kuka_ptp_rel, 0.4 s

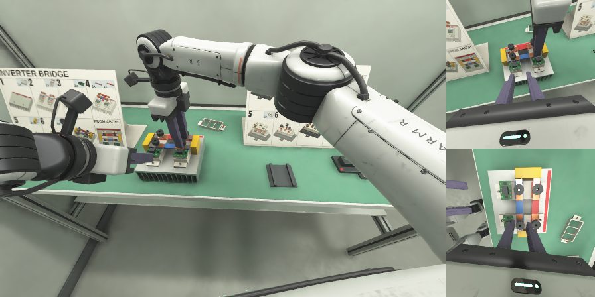R joints 98 -10 -96 45 -79 90 -13, 539 65 112, 0 0 -100, 93 -38 0, 31. L joints 80 60 -75 141 -124 80 65, 449 162 148, 62 -18 -77, -29 -96 0, 32. Torso joints 384. Base. Camera 149 -12 472, 67 -10 -73, -15 -99 0

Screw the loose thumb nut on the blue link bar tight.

R: PTP_REL {A1 -0.70, A2 0.26, A3 1.71, A4 0.34, A5 -1.79, A6 0.59, A7 -46.89}
L: PTP_REL {A1 -0.01, A2 0.05, A3 0.00, A4 0.01, A5 0.00, A6 -0.04, A7 -0.02}
